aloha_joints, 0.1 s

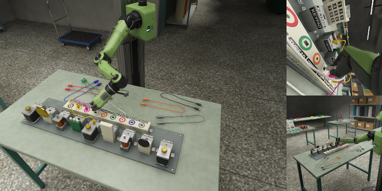R joints 14 59 78 -101 34, 346 -685 85, -61 -29 -74, 37 -93 6, 3, tips 15 34 125, 16 58 126, 6 46 62, -10 43 56. Torso joints 631. Base. Camera 1052 -982 796, -54 53 -66, 70 71 -1
[0.242, 1.030, 1.368, -1.765, 0.601, 0.03, 0.015, 0.034, 0.125, 0.016, 0.058, 0.126, 0.006, 0.046, 0.062, -0.010, 0.043, 0.056, 0.631, 0.000, 0.000, 0.000]

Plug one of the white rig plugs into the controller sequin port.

[0.239, 1.026, 1.365, -1.757, 0.605, 0.00, 0.017, 0.046, 0.122, 0.018, 0.046, 0.122, 0.006, 0.045, 0.063, -0.010, 0.042, 0.056, 0.631, 0.000, 0.000, 0.000]
